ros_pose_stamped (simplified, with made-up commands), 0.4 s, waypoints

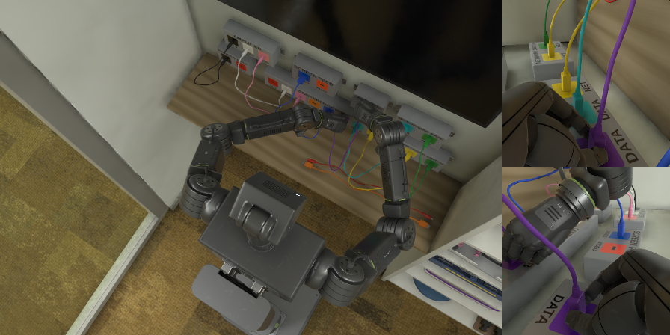R 608 -31 1146, 71 5 -70, -11 99 -4, 1, tips 17 32 103, 13 54 106, 5 38 52, -8 36 47, -18 36 43. L 605 40 996, 73 -1 -69, 4 100 2, 3, tips 16 -29 104, 14 -51 107, 5 -38 53, -9 -36 47, -18 -35 42. Base. Camera -109 -155 2504, 25 24 -94, 53 -85 -7
right_pose: {position: {x: 0.6079, y: -0.0306, z: 1.1464}, orientation: {x: -0.059, y: 0.921, z: 0.003, w: 0.386}}
right_gripper: {position: 0.0014}
right_thumb: {thumb_x: 0.0175, thumb_y: 0.0319, thumb_z: 0.1028}
right_index: {index_x: 0.0132, index_y: 0.0540, index_z: 0.1060}
right_middle: {middle_x: 0.0055, middle_y: 0.0379, middle_z: 0.0523}
right_ring: {ring_x: -0.0084, ring_y: 0.0365, ring_z: 0.0469}
right_little: {little_x: -0.0184, little_y: 0.0356, little_z: 0.0429}
left_pose: {position: {x: 0.6055, y: 0.0399, z: 0.9963}, orientation: {x: 0.021, y: 0.918, z: 0.004, w: 0.396}}
left_gripper: {position: 0.0033}
left_thumb: {thumb_x: 0.0155, thumb_y: -0.0285, thumb_z: 0.1041}
left_index: {index_x: 0.0141, index_y: -0.0509, index_z: 0.1066}
left_middle: {middle_x: 0.0055, middle_y: -0.0380, middle_z: 0.0525}
left_ring: {ring_x: -0.0089, ring_y: -0.0360, ring_z: 0.0467}
left_little: {little_x: -0.0185, little_y: -0.0354, little_z: 0.0423}
base: {forward: 0.0000, left: 0.0000, turn_left: 0.000}

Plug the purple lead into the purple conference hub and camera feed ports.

right_pose: {position: {x: 0.6064, y: -0.0316, z: 1.1449}, orientation: {x: -0.054, y: 0.920, z: 0.000, w: 0.387}}
right_gripper: {position: 0.0000}
right_thumb: {thumb_x: 0.0168, thumb_y: 0.0545, thumb_z: 0.0915}
right_index: {index_x: 0.0185, index_y: 0.0234, index_z: 0.0909}
right_middle: {middle_x: 0.0054, middle_y: 0.0380, middle_z: 0.0523}
right_ring: {ring_x: -0.0085, ring_y: 0.0363, ring_z: 0.0466}
right_little: {little_x: -0.0180, little_y: 0.0351, little_z: 0.0430}
left_pose: {position: {x: 0.6056, y: 0.0398, z: 0.9954}, orientation: {x: 0.019, y: 0.917, z: 0.006, w: 0.397}}
left_gripper: {position: 0.0000}
left_thumb: {thumb_x: 0.0164, thumb_y: -0.0558, thumb_z: 0.0912}
left_index: {index_x: 0.0190, index_y: -0.0193, index_z: 0.0901}
left_ring: {ring_x: -0.0091, ring_y: -0.0362, ring_z: 0.0464}
left_little: {little_x: -0.0178, little_y: -0.0346, little_z: 0.0430}
base: {forward: 0.0004, left: 0.0000, turn_left: 0.000}
